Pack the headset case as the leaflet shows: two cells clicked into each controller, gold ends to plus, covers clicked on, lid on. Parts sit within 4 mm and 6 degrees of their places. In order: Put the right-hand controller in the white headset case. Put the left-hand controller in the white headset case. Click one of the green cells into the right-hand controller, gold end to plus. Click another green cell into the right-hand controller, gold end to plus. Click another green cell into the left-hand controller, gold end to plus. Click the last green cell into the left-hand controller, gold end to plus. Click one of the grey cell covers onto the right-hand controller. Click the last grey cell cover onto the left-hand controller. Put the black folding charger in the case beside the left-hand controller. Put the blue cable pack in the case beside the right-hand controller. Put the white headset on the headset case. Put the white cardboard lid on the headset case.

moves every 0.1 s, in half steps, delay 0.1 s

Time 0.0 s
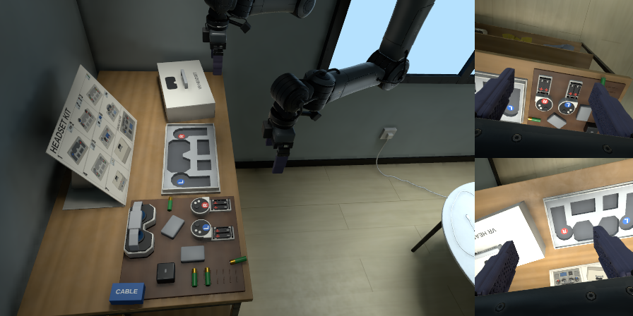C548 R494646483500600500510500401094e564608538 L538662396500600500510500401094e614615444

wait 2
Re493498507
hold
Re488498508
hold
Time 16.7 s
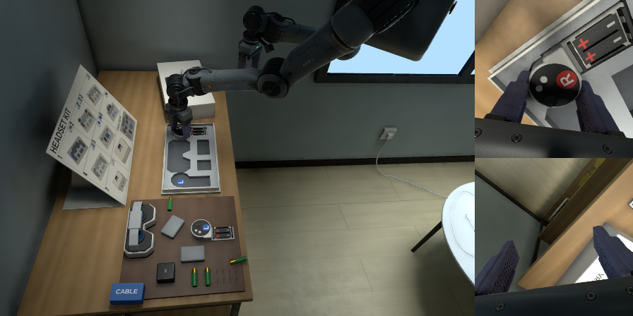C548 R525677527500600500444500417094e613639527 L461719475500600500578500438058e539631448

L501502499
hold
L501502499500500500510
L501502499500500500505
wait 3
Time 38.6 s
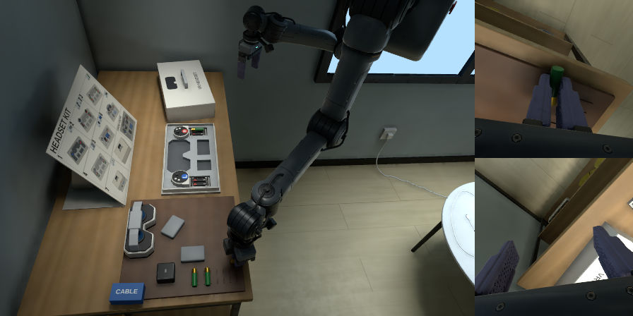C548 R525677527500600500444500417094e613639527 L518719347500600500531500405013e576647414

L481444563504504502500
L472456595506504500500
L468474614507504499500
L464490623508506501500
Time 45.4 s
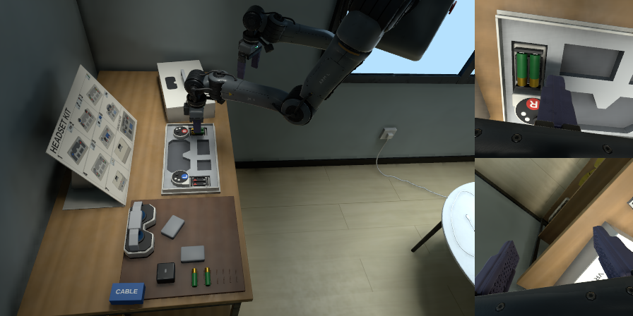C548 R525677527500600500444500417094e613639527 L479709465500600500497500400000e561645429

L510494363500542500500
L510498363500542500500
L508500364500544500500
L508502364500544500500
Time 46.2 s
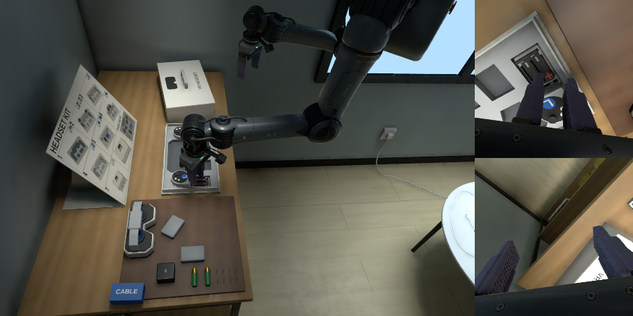C548 R525677527500600500444500417094e613639527 L483709404500600501436501423026e571647418

L508500364499542501500
L508500364499542501500
L508500364500544500500
L508500364499544499500
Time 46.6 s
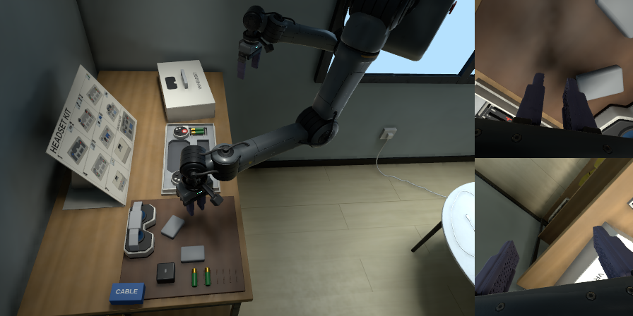C548 R525677527500600500444500417094e613639527 L485709374500600501414501449026e565646411

L508500364497542500500
L508502367499542501500
L509508377500538500500
L508514394500532500500
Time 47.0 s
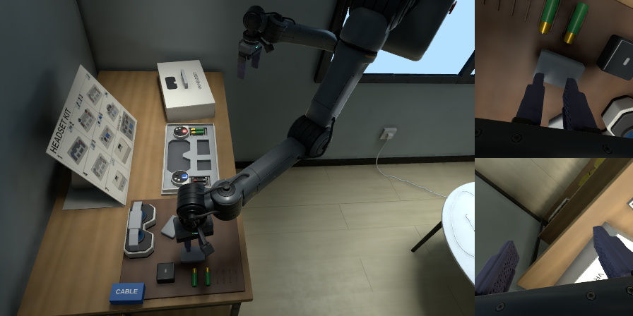C548 R525677527500600500444500417094e613639527 L487710344500600500402501479026e557640393

L506516428499522501500
L504518462499512501500
L501516486500506500500
L499508496
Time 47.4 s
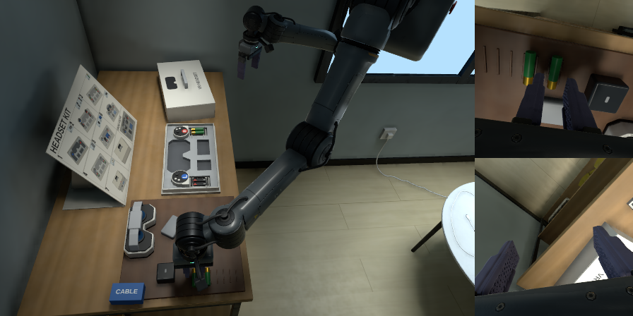C548 R525677527500600500444500417094e613639527 L487714334500600501400500491026e555635383

hold
hold
hold
L500518500500496500500
L500534500500494500500
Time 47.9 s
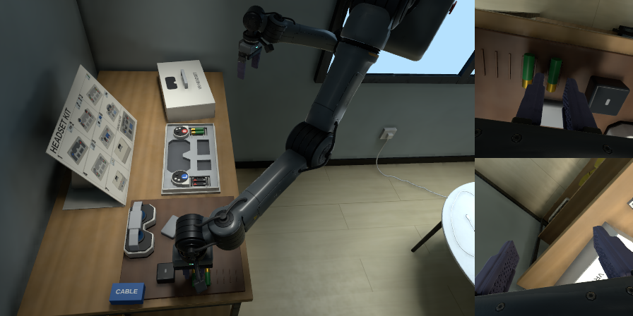C548 R525677527500600500444500417094e613639527 L487716333500600500401500489026e555635382

L501534501
L501526501500500500474
L500516500
L499504499499502501500
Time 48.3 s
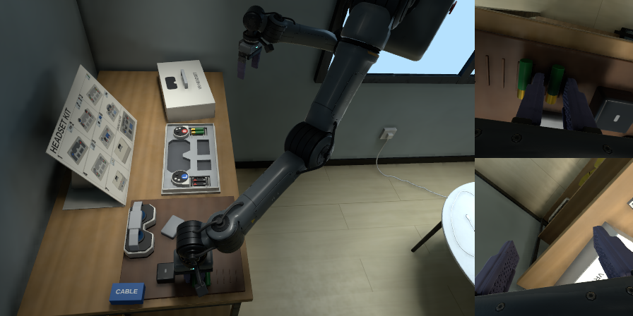C548 R525677527500600500444500417094e613639527 L487722334500600500401500488026e554633381

hold
hold
hold
hold
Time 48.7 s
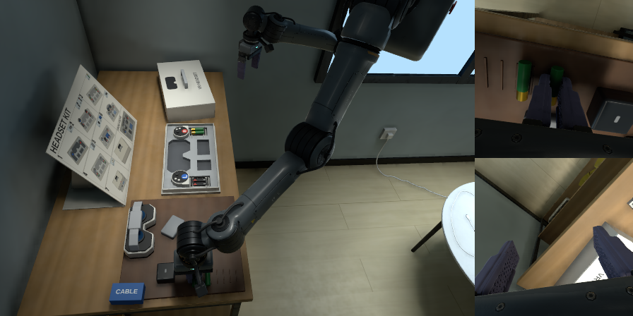C548 R525677527500600500444500417094e613639527 L487721333500600500401500489013e554634381

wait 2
L500484503
L499466508500496500500
L498450534500480500500
L497442566501464499500
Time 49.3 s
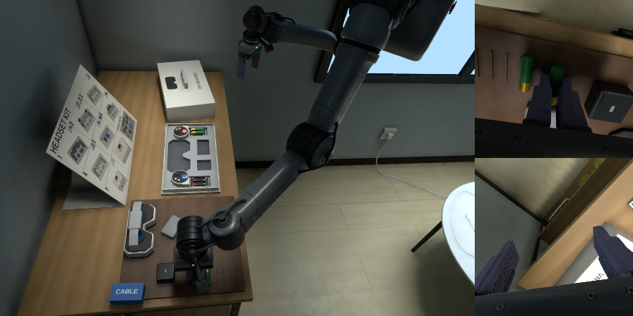C548 R525677527500600500444500417094e613639527 L487714337499600500402499482013e556637386

L498456600501446499500
L497474623501434499500
L496490632501428499500
L495498633500426500500
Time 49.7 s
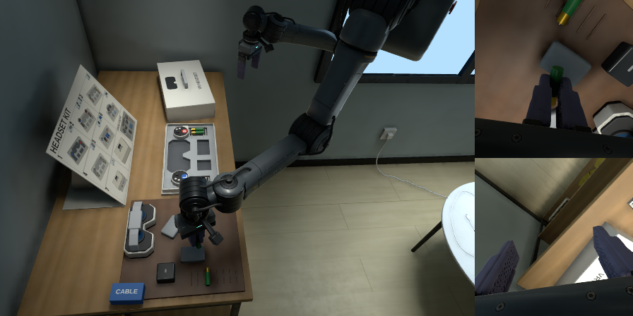C548 R525677527500600500444500417094e613639527 L487707362500600500421500439013e563645406

L495500633500428500500
L495500633501428499500
L496502632501428499500
L495504630500428500500
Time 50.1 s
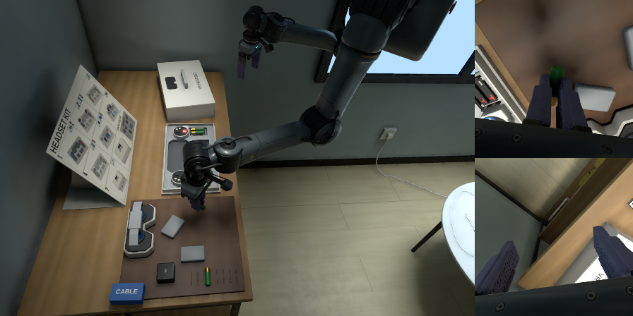C548 R525677527500600500444500417094e613639527 L485707391500600500466500406013e572647417

L497508617500436500500
L497510599500446500500
L497512566501462501500
L498512537501478501500
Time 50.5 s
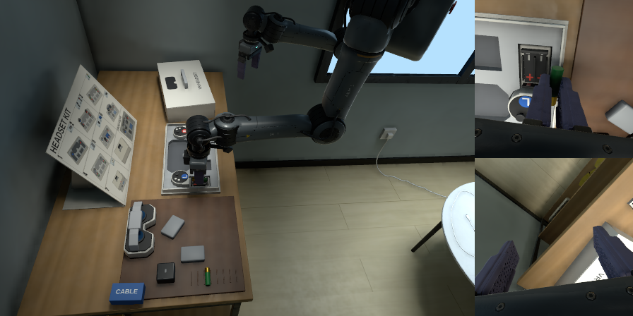C548 R525677527500600500444500417094e613639527 L485710413500600500506500400013e575647418

L500510516501490499500
L498506504
L500502500500500500500
L500500500
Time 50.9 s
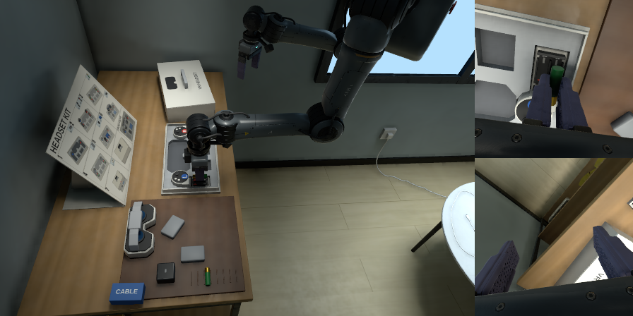C548 R525677527500600500444500417094e613639527 L485711415500600500511500401013e575647419

hold
hold
L499512499
L499524499
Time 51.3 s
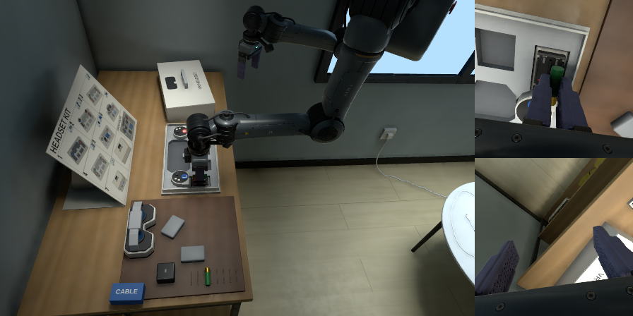C548 R525677527500600500444500417094e613639527 L485712415500600500511500401013e574647419

L500528500
L499526501
L499522501
L500518500
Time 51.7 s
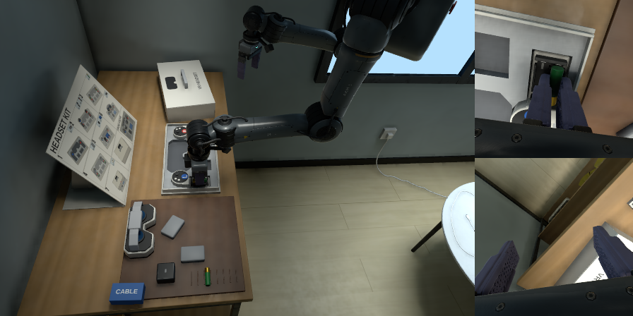C548 R525677527500600500444500417094e613639527 L485718415500600500511500401013e573647420

hold
L500504500500498500500
hold
hold
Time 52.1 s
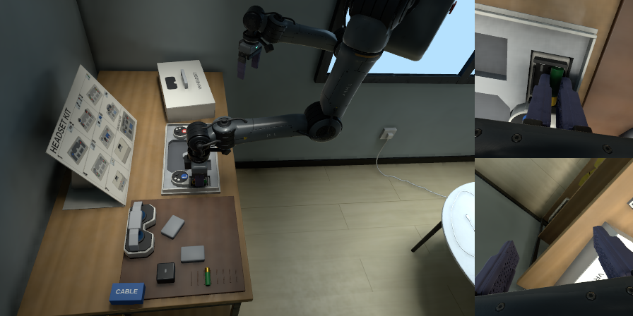C548 R525677527500600500444500417094e613639527 L485719415500600500511500401013e573647420

L500504500500500500510
L500504500500500500505
hold
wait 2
L503504503
